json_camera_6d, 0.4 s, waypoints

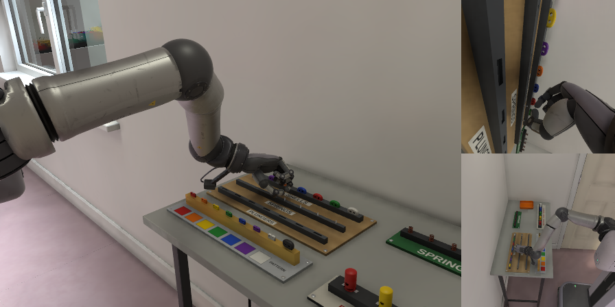R 120 85 969, 62 74 -27, 71 -37 60, 0, tips 15 31 91, 15 48 92, 6 37 62, -8 34 55. Base. Camera 1265, -5 -93 -38
{"arm": {"position": [0.120, 0.085, 0.969], "rotation": [-0.342, 0.561, 0.754, 0.709, -0.373, 0.599], "gripper": 0.000, "thumb": [0.015, 0.031, 0.091], "index": [0.015, 0.048, 0.092], "middle": [0.006, 0.037, 0.062], "ring": [-0.008, 0.034, 0.055]}, "base": [0.000, 0.000, 0.000]}

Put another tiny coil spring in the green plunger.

{"arm": {"position": [0.121, 0.096, 0.974], "rotation": [-0.342, 0.561, 0.754, 0.708, -0.373, 0.599], "gripper": 0.000, "thumb": [0.015, 0.031, 0.091], "index": [0.015, 0.048, 0.092], "middle": [0.006, 0.037, 0.063], "ring": [-0.008, 0.034, 0.056]}, "base": [0.000, 0.000, 0.000]}
